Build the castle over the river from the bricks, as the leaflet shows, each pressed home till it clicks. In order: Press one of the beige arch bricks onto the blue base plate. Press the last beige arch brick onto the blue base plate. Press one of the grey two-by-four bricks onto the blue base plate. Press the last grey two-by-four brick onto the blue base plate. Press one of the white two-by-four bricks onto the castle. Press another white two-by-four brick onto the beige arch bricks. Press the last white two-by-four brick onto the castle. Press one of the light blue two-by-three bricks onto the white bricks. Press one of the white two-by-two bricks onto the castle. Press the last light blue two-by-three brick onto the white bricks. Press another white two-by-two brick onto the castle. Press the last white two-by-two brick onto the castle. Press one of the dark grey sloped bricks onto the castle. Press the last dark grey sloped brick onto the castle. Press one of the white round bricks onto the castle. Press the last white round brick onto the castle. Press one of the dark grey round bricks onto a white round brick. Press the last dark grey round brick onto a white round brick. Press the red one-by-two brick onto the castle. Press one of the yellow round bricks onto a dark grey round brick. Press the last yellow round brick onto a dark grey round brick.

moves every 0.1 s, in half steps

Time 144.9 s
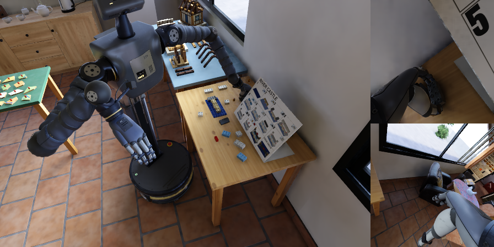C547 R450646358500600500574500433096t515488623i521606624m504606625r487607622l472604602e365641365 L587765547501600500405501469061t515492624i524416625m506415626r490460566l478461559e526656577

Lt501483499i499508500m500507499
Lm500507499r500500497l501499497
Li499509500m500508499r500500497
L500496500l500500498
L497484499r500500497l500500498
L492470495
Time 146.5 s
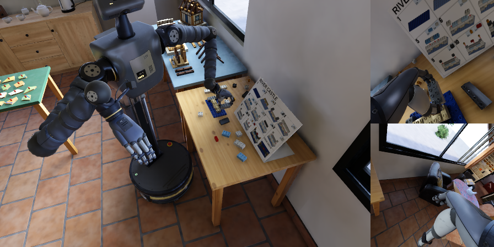C547 R450646358500600500574500433096t515488623i521606624m504606625r487607622l472604602e365641365 L547753520501600500403501474059t515490624i524416626m506416625r490459556l478458551e525658577

L448514466501502502500
L472516482
L490512495
hold
hold
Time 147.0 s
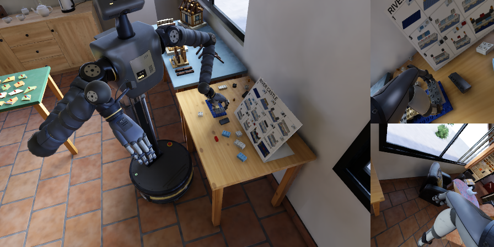C547 R450646358500600500574500433096t515488623i521606624m504606625r487607622l472604602e365641365 L537756514500600500403500475059t515490624i524416626m506416625r490457556l478458551e524665574

hold
L502514499497500499500
L502528499
L499530503499498498500
L499524506
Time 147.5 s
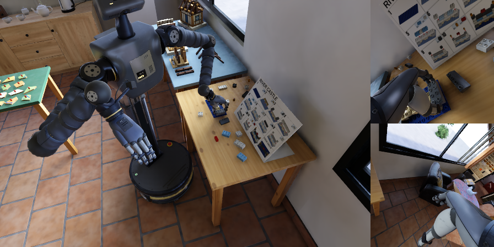C547 R450646358500600500574500433096t515488623i521606624m504606625r487607622l472604602e365641365 L538761514501600499403501474059t515490624i524416626m506416625r490457556l478458551e523667574

L500516504
L499508503
L498504501
hold
L500502500
hold
L500504500t501480497i500510499m500509498
